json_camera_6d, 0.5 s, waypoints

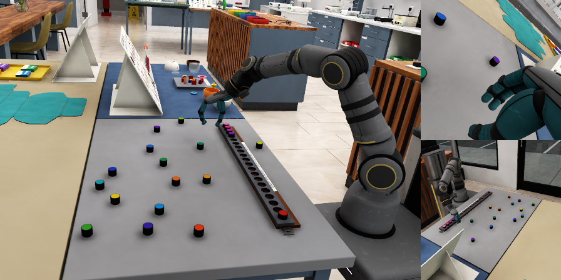R 2 -58 1203, -14 93 34, -97 -20 15, 30, tips 13 18 105, 20 61 105, 5 60 106. Base. Camera 1280, 7 -92 -40
{"arm": {"position": [0.002, -0.058, 1.203], "rotation": [-0.208, 0.311, -0.927, -0.968, -0.199, 0.151], "gripper": 0.030, "thumb": [0.013, 0.018, 0.105], "index": [0.020, 0.061, 0.105], "middle": [0.005, 0.060, 0.106]}, "base": [0.000, 0.000, 0.000]}

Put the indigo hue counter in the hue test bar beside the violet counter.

{"arm": {"position": [-0.164, -0.070, 1.221], "rotation": [-0.599, 0.032, -0.800, -0.732, -0.427, 0.531], "gripper": 0.030, "thumb": [0.013, 0.018, 0.105], "index": [0.020, 0.061, 0.106], "middle": [0.005, 0.060, 0.106]}, "base": [0.000, 0.000, 0.000]}
